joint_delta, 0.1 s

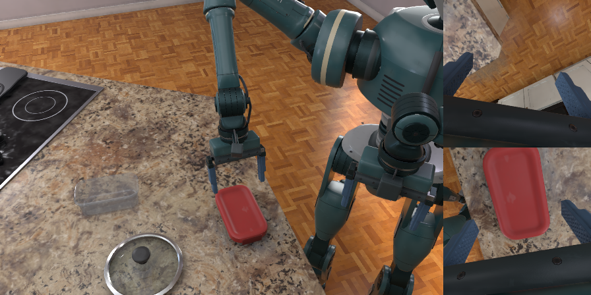R joints -17 127 -13 130 -73 30 -13, 341 -333 105, 17 18 -97, 70 -71 -1, 110. L joints 106 12 -90 92 -74 93 -100, 416 -17 251, 0 0 -100, 0 100 0, 110. Torso joints 490. Camera 954 -50 821, -66 -35 -67, -46 89 -2

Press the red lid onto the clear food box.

R463503515494479481519500 L500500500499500500499500
